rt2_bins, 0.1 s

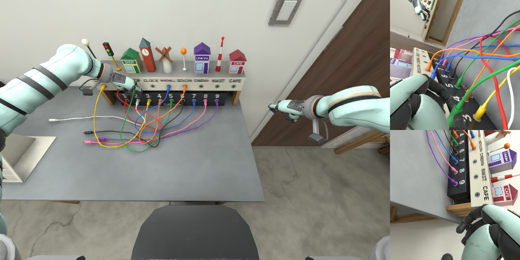R 479 -315 129, 31 -30 -90, 70 72 0, 23, tips 13 15 90, 13 64 91, 5 37 62. L 611 259 118, 36 -1 -93, 1 100 -1, 2, tips 14 -28 89, 16 -47 91, 5 -38 53. Base. Head 0 46. Camera 169 0 501, 55 0 -83, 0 -100 0

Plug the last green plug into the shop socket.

0 128 128 128 128 128 128 183 128 128 128 128 128 128 128 128 128 129 128 128 128 128 128 255 127 132 130 127 125 130 128 128 128 128 128 128 128 128
